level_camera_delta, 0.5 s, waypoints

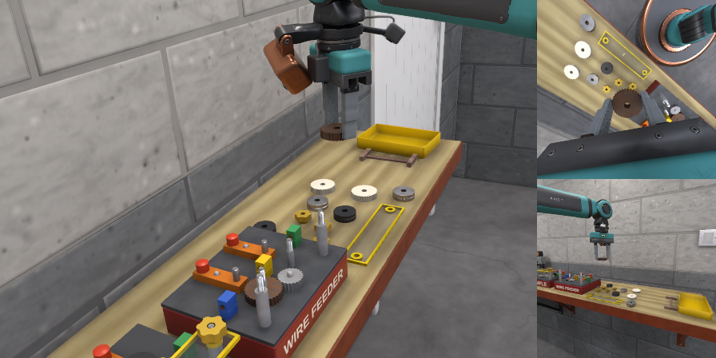R 88 265 746, -1 100 -1, 35 0 -94, 48. Camera 1350, -4 42 91, 100 9 0

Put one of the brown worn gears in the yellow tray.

R614505683501542498490
